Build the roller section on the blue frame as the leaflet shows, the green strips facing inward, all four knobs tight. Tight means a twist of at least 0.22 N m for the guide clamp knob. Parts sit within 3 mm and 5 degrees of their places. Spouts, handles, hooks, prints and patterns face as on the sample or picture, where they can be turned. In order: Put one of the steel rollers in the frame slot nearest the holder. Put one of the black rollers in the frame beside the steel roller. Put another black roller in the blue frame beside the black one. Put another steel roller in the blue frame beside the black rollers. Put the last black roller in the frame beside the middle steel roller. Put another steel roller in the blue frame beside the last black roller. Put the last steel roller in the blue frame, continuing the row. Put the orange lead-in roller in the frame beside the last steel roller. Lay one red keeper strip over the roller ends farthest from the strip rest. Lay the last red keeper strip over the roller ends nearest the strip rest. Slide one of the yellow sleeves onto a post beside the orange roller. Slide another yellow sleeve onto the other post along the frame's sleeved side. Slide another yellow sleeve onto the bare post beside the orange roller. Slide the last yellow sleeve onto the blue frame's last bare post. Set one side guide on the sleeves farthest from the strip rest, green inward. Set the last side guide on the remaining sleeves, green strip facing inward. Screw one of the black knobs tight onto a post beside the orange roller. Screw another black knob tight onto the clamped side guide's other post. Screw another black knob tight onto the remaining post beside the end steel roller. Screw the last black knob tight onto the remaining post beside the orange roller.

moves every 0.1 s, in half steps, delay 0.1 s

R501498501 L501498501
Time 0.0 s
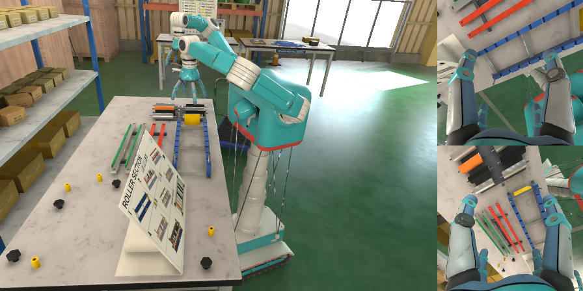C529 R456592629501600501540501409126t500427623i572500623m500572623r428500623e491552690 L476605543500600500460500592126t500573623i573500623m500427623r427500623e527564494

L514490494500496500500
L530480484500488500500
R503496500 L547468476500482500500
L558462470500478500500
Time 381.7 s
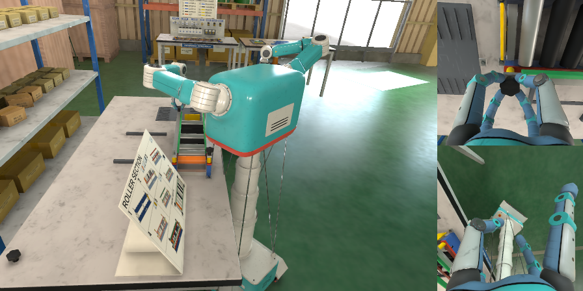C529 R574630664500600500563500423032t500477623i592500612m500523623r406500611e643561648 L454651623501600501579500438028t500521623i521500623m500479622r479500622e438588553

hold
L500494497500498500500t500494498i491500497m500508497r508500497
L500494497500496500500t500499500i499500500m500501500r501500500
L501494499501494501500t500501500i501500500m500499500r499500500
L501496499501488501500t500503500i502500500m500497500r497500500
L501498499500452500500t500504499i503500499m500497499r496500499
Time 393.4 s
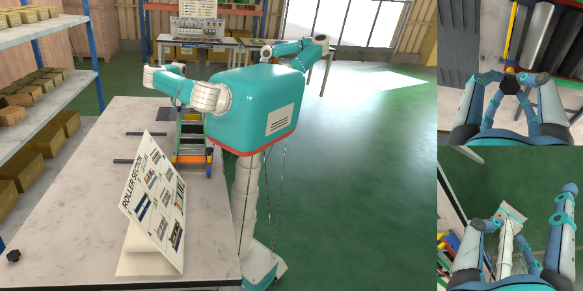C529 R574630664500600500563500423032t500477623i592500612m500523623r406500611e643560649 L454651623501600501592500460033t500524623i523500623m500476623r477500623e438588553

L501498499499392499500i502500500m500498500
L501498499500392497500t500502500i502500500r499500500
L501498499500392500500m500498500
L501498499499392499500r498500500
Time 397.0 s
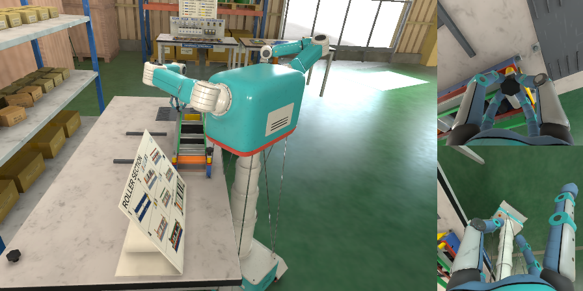C529 R574630664500600500563500423032t500477623i592500612m500523623r406500611e643560649 L454651623501600501470500595028t500520623i520500623m500479623r479500622e438585553

L503496497501610501500t500483492m500523488
L501496499501612501500t500483491
L501496499501612501500m500522488
L503494497500610500500
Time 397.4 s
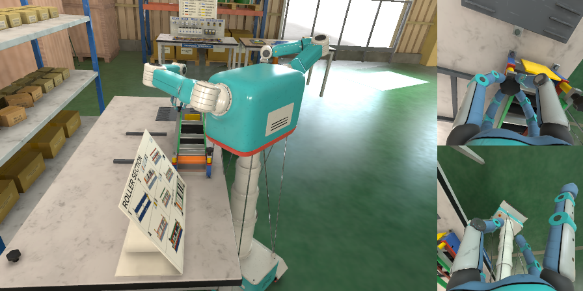C529 R574630664500600500563500423032t500477623i592500612m500523623r406500611e643560649 L454651623500600501550499587027t500520623i520500623m500479622r479500622e438586553

L501494499500610500500
L501496499501612501500
L501494496503612500500
L500494497501612501500
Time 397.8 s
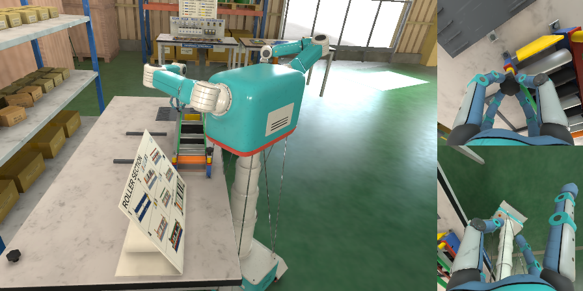C529 R574630664500600500563500423032t500477623i592500612m500523623r406500611e643560649 L454651623500600501597500524027t500520623i520500623m500479622r479500622e438587553

L501494499501604501500
L501494499500566500500
L500494497500526500500
hold
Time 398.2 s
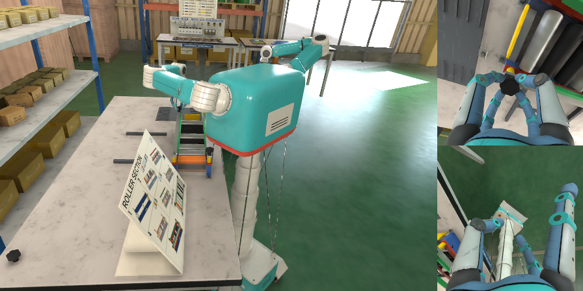C529 R574630664500600500563500423032t500477623i592500612m500523623r406500611e643560649 L454651623501600501594499466027t500520623i520500623m500479622r479500622e438588553

hold
L501494499500540500500
L501494499500574500500
L501494499501558501500
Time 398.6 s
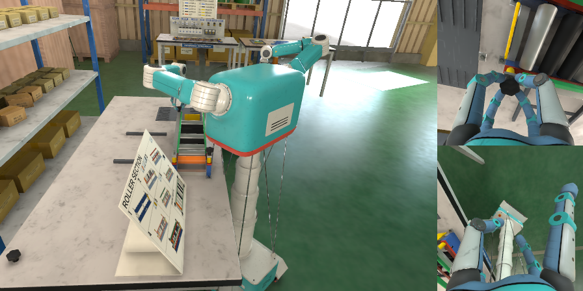C529 R574630664500600500563500423032t500477623i592500612m500523623r406500611e643560649 L454651623501600501586500449027t500520623i520500623m500479622r479500622e438588553

hold
L501494499500506500500
hold
hold
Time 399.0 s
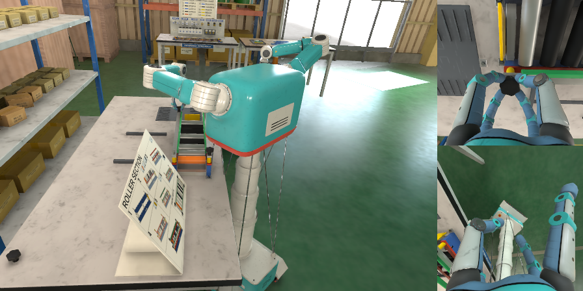C529 R574630664500600500563500423032t500477623i592500612m500523623r406500611e643560649 L454651623501600501577500436028t500520623i520500623m500479622r479500622e438588553

Lt500487494i482501491m500517492r516501492
Lt500496498i493500498m500506498r506500498
Lt500501500i501500500m500499500r499500500
Lt500502500i502500500m500498500r498500500
Lt500503500i503500500m500497500r497500500
Lt500504500i504500500m500497500r497500500
L500498497t500506500i507500500m500494500r494500500
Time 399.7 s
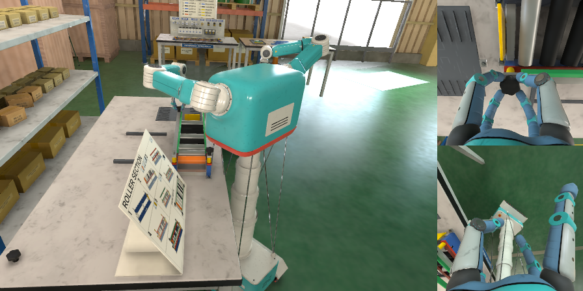C529 R574630664500600500563500423032t500477623i592500612m500523623r406500611e643560649 L454651623501600501576500435033t500523623i523500623m500476623r476500623e438588553

Lt500505500m500495500r495500500
Li504500500
hold
hold
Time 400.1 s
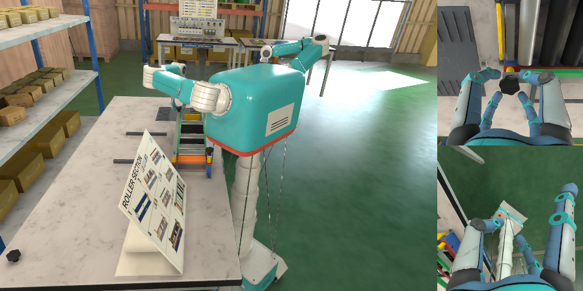C529 R574630664500600500563500423032t500477623i592500612m500523623r406500611e643560649 L454651623501600501576500435045t500529623i530500623m500471623r471500623e438588553

hold
hold
hold
L501500499
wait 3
L499472496500498500500
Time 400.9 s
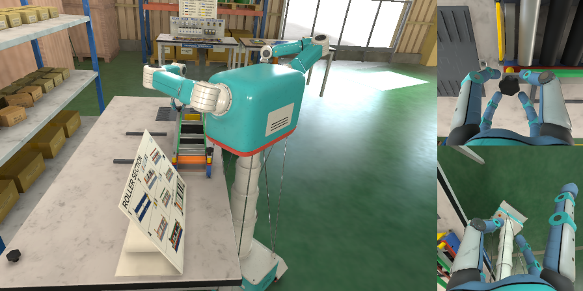C529 R574630664500600500563500423032t500477623i592500612m500523623r406500611e643560649 L454651623501600501576500435045t500529623i530500623m500471623r471500623e438588553

L496450484500494500500
L483454452500484500500
L471476418500472500500
L463488401500466500500
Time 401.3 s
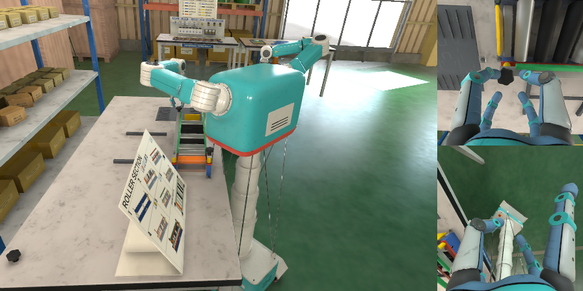C529 R575630664500600500563500423032t500477623i592500612m500523623r406500611e643560649 L453644619501600501579500439045t500529623i530500623m500471623r471500623e434584549

L463494398500464500500
L464496400500464500500
L464494400499466499500
L463494398499466499500
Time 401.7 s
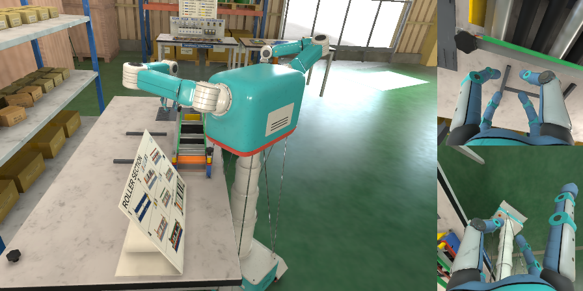C529 R574630664500600500563500423032t500477623i592500612m500523623r406500611e643560649 L445643597500600502592501462045t500529623i530500623m500471623r471500623e422582528

L463494398497464500500e477482398
L464496400499464501500e485478398
L464494400500466500500e492486397
L463494398499466499500e499488393
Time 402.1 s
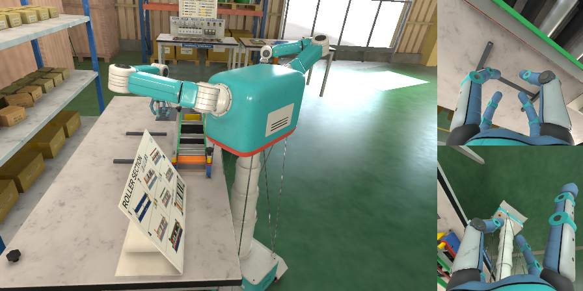C529 R574630664500600500563500423032t500477623i592500612m500523623r406500611e643561648 L437643575500600501599500487045t500529623i530500623m500471623r471500623e417578507

L463496398499464499500e508486392
L464496400500464500500e516486395
L464494400499466501500e525480395
L463494398497466500500
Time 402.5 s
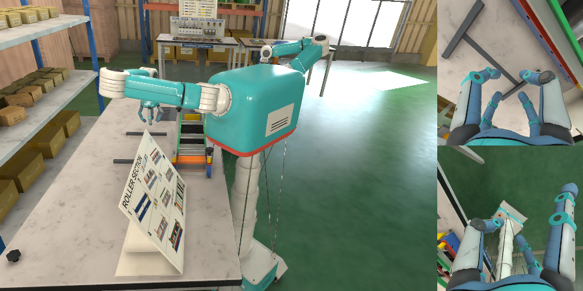C529 R574630664500600500563500423032t500477623i592500612m500523623r406500611e643561648 L429642554500600501599500514045t500529623i530500623m500471623r471500623e418575483

L463494398499466499500
L463496398500464500500
L464496400500464500500
L464496400500466500500
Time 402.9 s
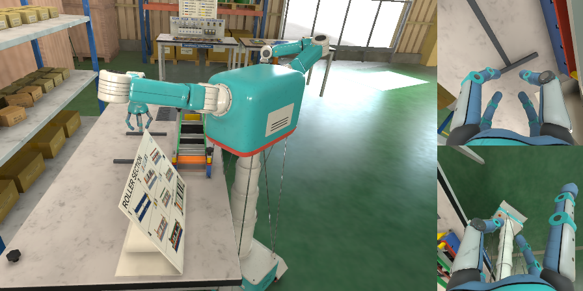C529 R574630664500600500563500423032t500477623i592500612m500523623r406500611e643561648 L421641532500600501592500539045t500529623i530500623m500471623r471500623e427571462

L463498398499466501500
L463500398499464501500
L463502398500464500500
L463504398499466499500
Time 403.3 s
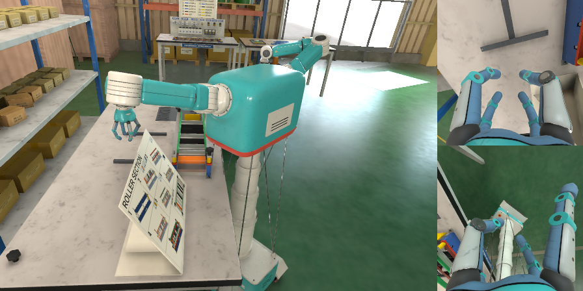C529 R574630664500600500563500423032t500477623i592500612m500523623r406500611e643561648 L414641510499600501579500561045t500529623i530500623m500471623r471500623e440567446

L464508400499466499500
L464510400500464500500
L464512400499464501500
L464514400499466501500e527498481
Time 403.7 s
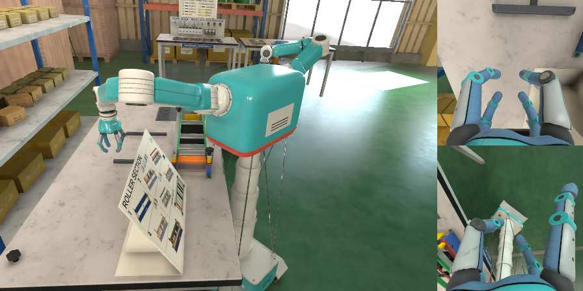C529 R574630664500600500563500423032t500477623i592500612m500523623r406500611e643561648 L406643489500600500560499580045t500529623i530500623m500471623r471500623e450563439

L463516401500466500500
L463518401500466500500
L466520401500466500500
L464520403500466500500
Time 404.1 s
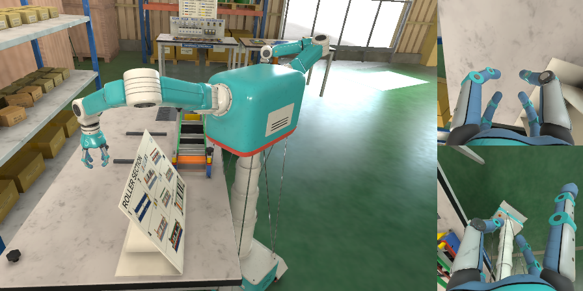C529 R574630664500600500563500423032t500477623i592500612m500523623r406500611e643561648 L398647467500600500538500593045t500529623i530500623m500471623r471500623e455562436

L464522403500466500500
L464524403499466501500
L464522403499466501500
L466522407500466500500
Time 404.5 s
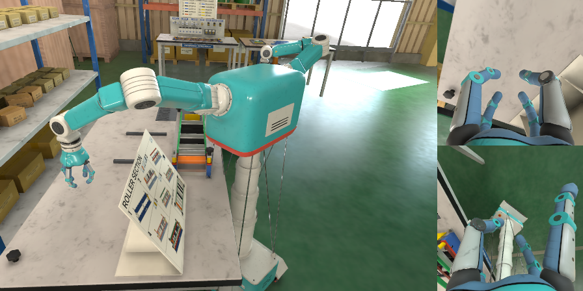C529 R574630664500600500563500423032t500477623i592500612m500523623r406500611e643561648 L390652446500600500513500599045t500529623i530500623m500471623r471500623e453563437

L467520414500468500500
L474516432499476501500
L481510451499484501500
L491504475500490500500
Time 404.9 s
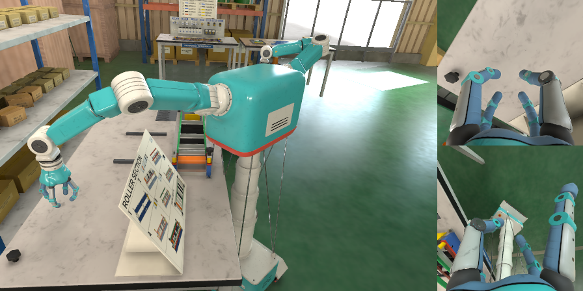C529 R574630664500600500563500423032t500477623i592500612m500523623r406500611e643561648 L384657428500600500490500600045t500529623i530500623m500471623r471500623e445568441

L499500490500496500500
hold
hold
B500500499
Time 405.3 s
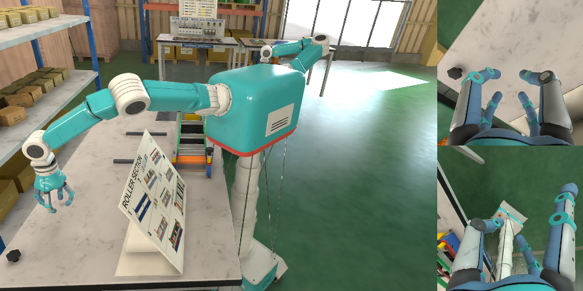C529 R574630664500600500563500423032t500477623i592500612m500523623r406500611e643561648 L382658425500600500486500599045t500529623i530500623m500471623r471500623e443569442

B500500492
B500500479
L500498503 B499500463
L499498504 B499499448
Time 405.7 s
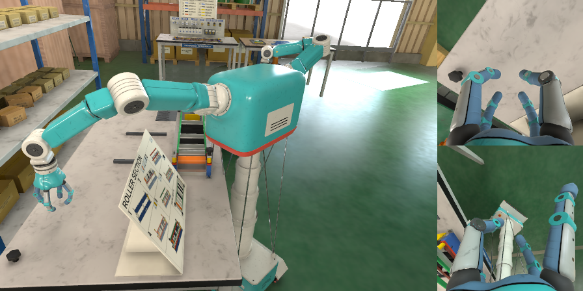C529 R576630664500600500563500422032t500477623i592500612m500523623r406500611e645561646 L381658427500600500487500599045t500529623i530500623m500471623r471500623e441569444

R503498500 B499498437
B499498429
R501498499 L499498501 B498497424
B498496423
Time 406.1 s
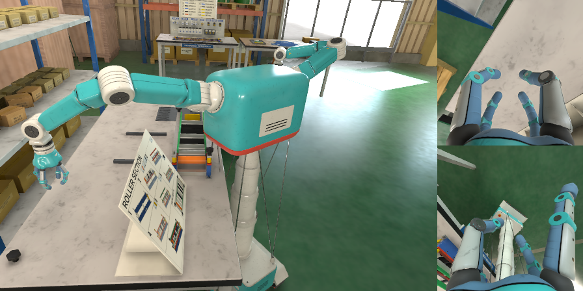C529 R596630656500600500548500412032t500477623i592500612m500523623r406500611e661560628 L363657457500600500505500600045t500529623i530500623m500471623r471500623e426569462

B499494426
B499493431
B499493441
L500498497 B498491455
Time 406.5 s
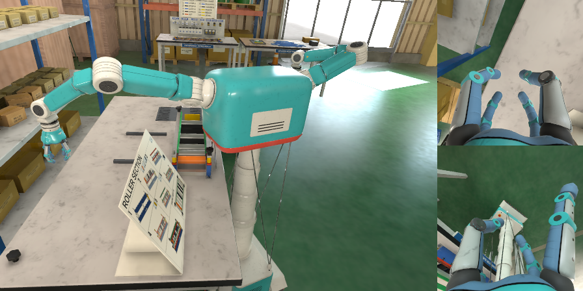C529 R618630644500600500529500404032t500477623i592500612m500523623r406500611e676560603 L349657496500600500525500597045t500529623i530500623m500471623r471500623e412570488

L500498497 B498490471
R499498501 L501496496 B498490486
R497498503 L500498494
hold
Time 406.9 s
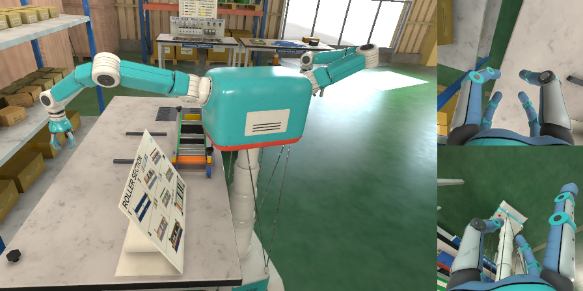C529 R627630637500600500520500402032t500477623i592500612m500523623r406500611e680560591 L345657515500600500534500594045t500529623i530500623m500471623r471500623e407569502

hold
hold
hold
L500498500 B500500500
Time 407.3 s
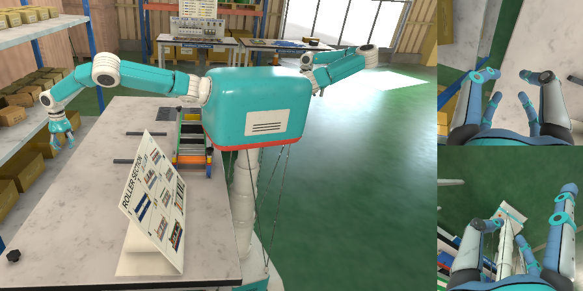C529 R627630637500600500520500402032t500477623i592500612m500523623r406500611e680561592 L345657515500600500534500594045t500529623i530500623m500471623r471500623e407569501

B495500500
B485500499
B474500496
B464501491
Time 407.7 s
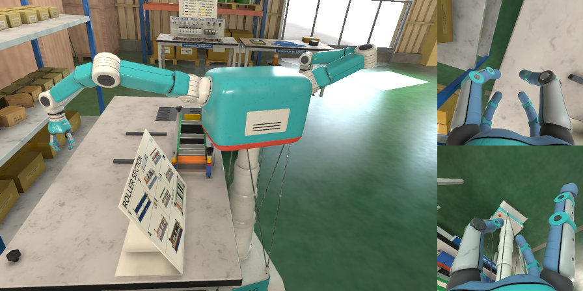C529 R626631637500600499521499402032t500477623i592500612m500523623r406500611e681561591 L346658512500600500533500594045t500529623i530500623m500471623r471500623e409569498

B455502489
B448502488
B441502488
B436502489
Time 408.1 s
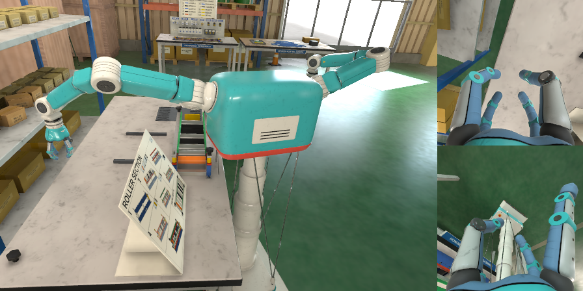C529 R633631619500600500520500402032t500477623i592500612m500523623r406500611e687561573 L352658495500600500534500594045t500529623i530500623m500471623r471500623e414569481

B433503489
B432503490
B432502492
B434502493
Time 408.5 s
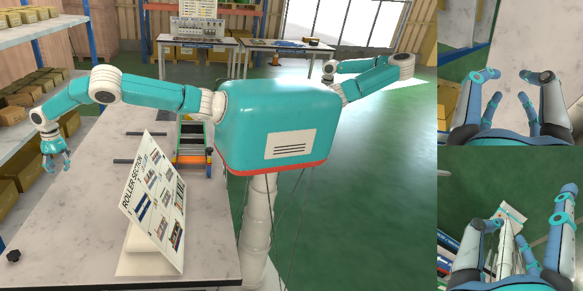C529 R643630590500600500518500402032t500477623i592500612m500523623r406500611e696561543 L360657472500600500536500593045t500529623i530500623m500471623r471500623e422569457

B439502493
B444502495
B451502497
B460502498
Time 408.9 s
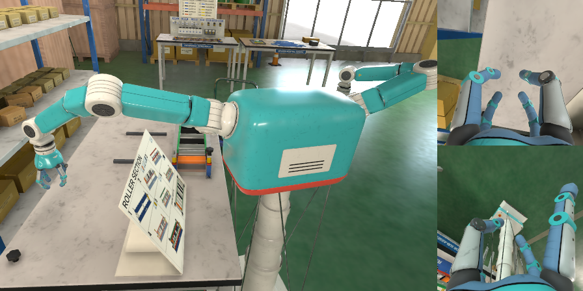C529 R653630562500600500517500401032t500477623i592500612m500523623r406500611e705561515 L368657450500600500537500593045t500529623i530500623m500471623r471500623e429569435

B470502501
B480502503
hold
B498502513
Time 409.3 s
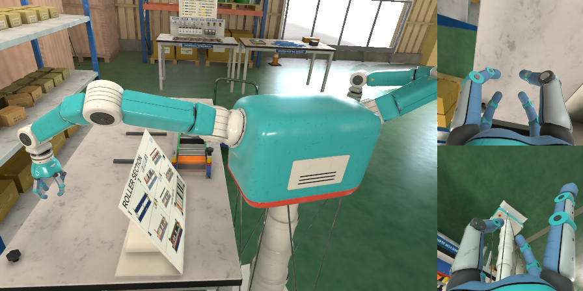C529 R658630549500600500516500401032t500477623i592500612m500523623r406500611e709561501 L371657439500600500538500592045t500529623i530500623m500471623r471500623e433569423

B500502529
R497498503 L500498497 B500502545
B501503553
B501504552
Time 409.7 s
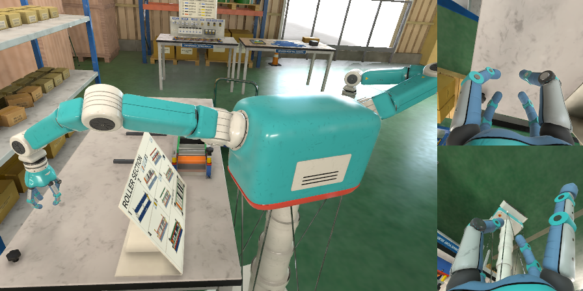C529 R651630554500600500523500403032t500477623i592500612m500523623r406500611e706561510 L374657424500600500531500595045t500529623i530500623m500471623r471500623e436569413

L499500501 B501504542
B500505526
L501496501
R503498497 L501498504
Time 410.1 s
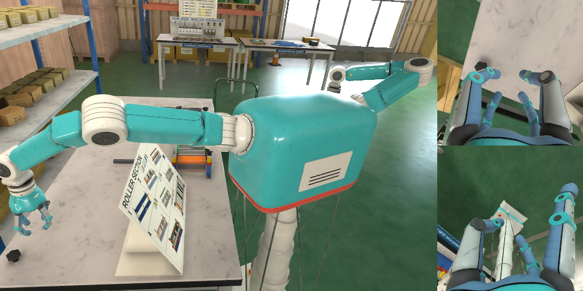C529 R639630563500600500534500406032t500477623i592500612m500523623r406500611e699561526 L379658401500600500520500598045t500529623i530500623m500471623r471500623e442569397

L500498500
hold
hold
hold
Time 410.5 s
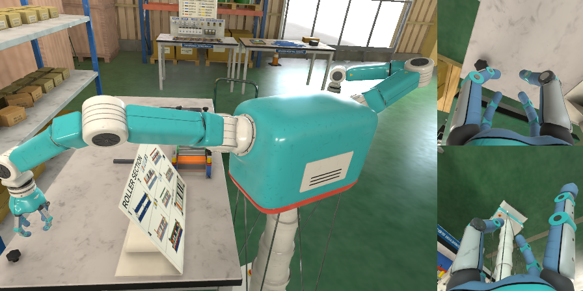C529 R640630563500600500534500406032t500477623i592500612m500523623r406500611e699561525 L379657401500600500520500598045t500529623i530500623m500471623r471500623e442569397

hold
R501498499
hold
Lt500501500i501500500m500499500r499500500 B500500500
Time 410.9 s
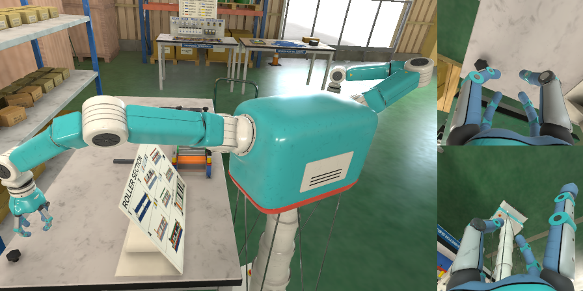C529 R640630563500600500534500406032t500477623i592500612m500523623r406500611e699561525 L379657401500600500520500598045t500529623i530500623m500471623r471500623e443569396

L494502497497500503500t500504500i504500500m500496500r496500500
L486510494494498509500t500504500
L476516493490498516500
L472522489486498520500
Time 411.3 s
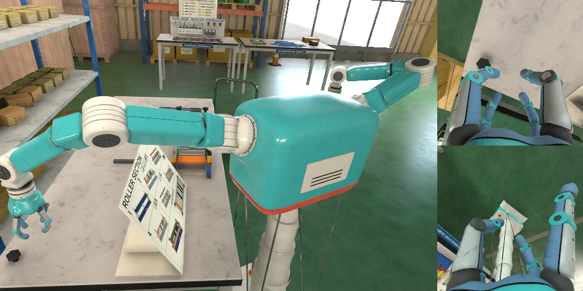C529 R640630562500600500534500406032t500477623i592500612m500523623r406500611e700561525 L378658399497600498519502598050t500532623i532500623m500468623r468500623e442570396

L470524482485498521500m500499500
L469526478485498524500
L470524479485500524500
L472522483485500521500
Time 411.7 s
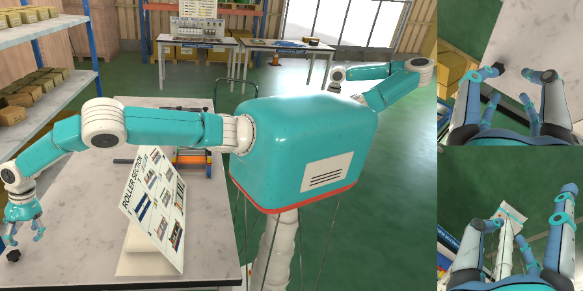C529 R640630562500600500534500406032t500477623i592500612m500523623r406500611e699561525 L371664396482598487517516597053t500533623i533500623m500467623r467500623e441572399

L476518485487500518500
L483512486492500514500
L491506492496500507500
L496502496497500503500
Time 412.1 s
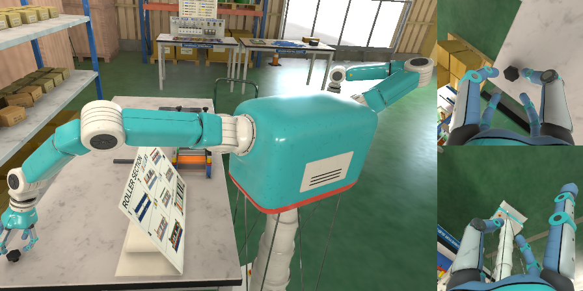C529 R640630563500600500534500406032t500477623i592500612m500523623r406500611e699561525 L366668393469593479514527595053t500533623i533500623m500466623r467500623e439574401

hold
L500498500
hold
hold
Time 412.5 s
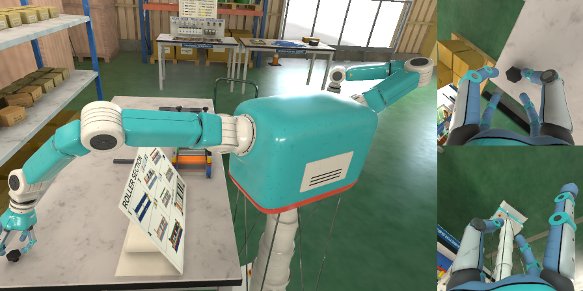C529 R640630563500600500534500406032t500477623i592500612m500523623r406500611e699561525 L365669392468592478514528595053t500533623i533500623m500466623r467500623e439575401

hold
L500498503
hold
hold
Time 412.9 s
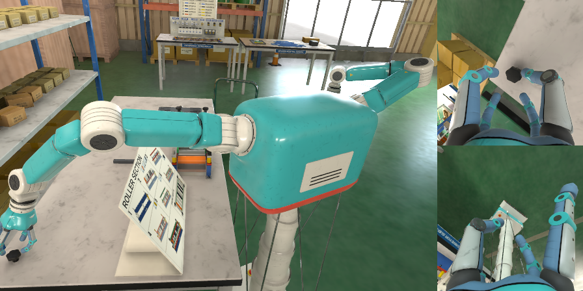C529 R640630563500600500534500406032t500477623i592500612m500523623r406500611e699561525 L365669392468592478514528595053t500533623i533500623m500466623r467500623e439575401

hold
L500514497
L499530493
L497534492
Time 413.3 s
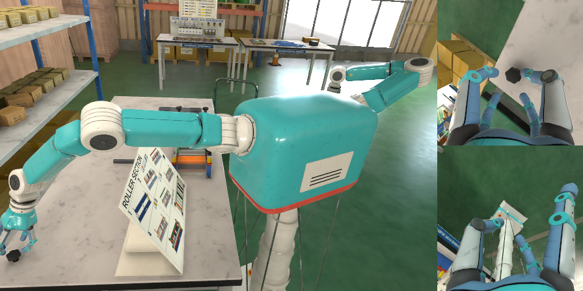C529 R640630563500600500534500406032t500477623i592500612m500523623r406500611e699561525 L365670393468592478514528595053t500533623i533500623m500466623r467500623e438575402

L493530493
L493528493
L493524493
L496514496
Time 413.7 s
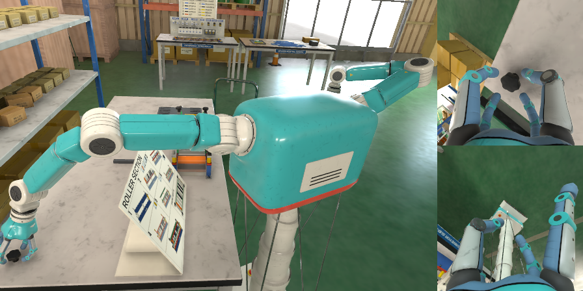C529 R640630563500600500534500406032t500477623i592500612m500523623r406500611e699561525 L364677391468592478514528595053t500533623i533500623m500466623r467500623e436581405

hold
Lt500501500
Lt500496500i495500500m500504500r503500500
Li494500500m500505500r504500500
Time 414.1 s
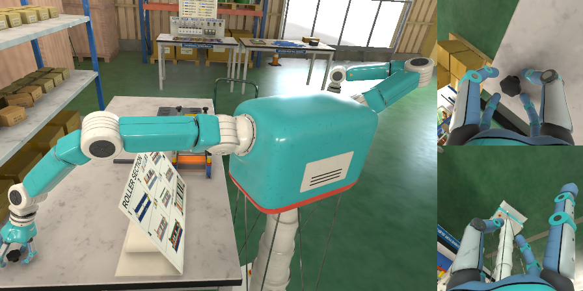C529 R640630563500600500534500406032t500477623i592500612m500523623r406500611e699561525 L363679391468592478513528595053t500533623i533500623m500466623r467500623e435583406

Lt500496500
Lt500496500i494500499m500505500r504500500
Lt500496500i494500499m500505500r504500500
Lt500496500i495500500m500505500r504500500
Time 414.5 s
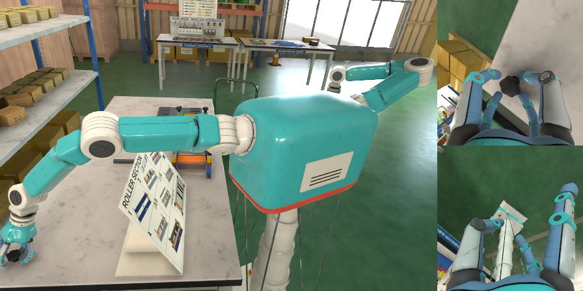C529 R640630563500600500534500406032t500477623i592500612m500523623r406500611e699561525 L363679391468592478514528595043t500528623i528500623m500471623r470500623e435583406

Lt500496500i496500500m500505500r504500500
Lt500496500i496500500m500505500r504500500
Lt500496500i495500500m500505500r504500500
Lt500496500i495500500m500505500r504500500
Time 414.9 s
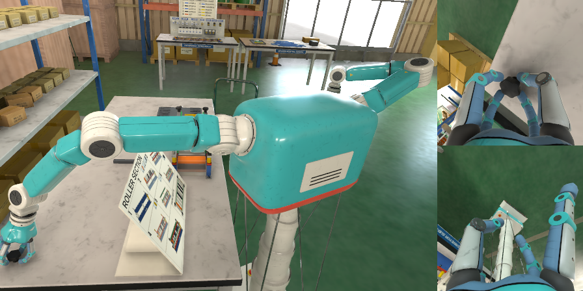C529 R640630563500600500534500406032t500477623i592500612m500523623r406500611e699561525 L363679391468592477514528595033t500523623i523500623m500477623r475500623e435583406

Lt500501500i495500500m500505500r504500500
Lt500501500i501500500m500500499r504500500
Lm500500499r502500500
Lt500495498i494500497m500506497r504500498
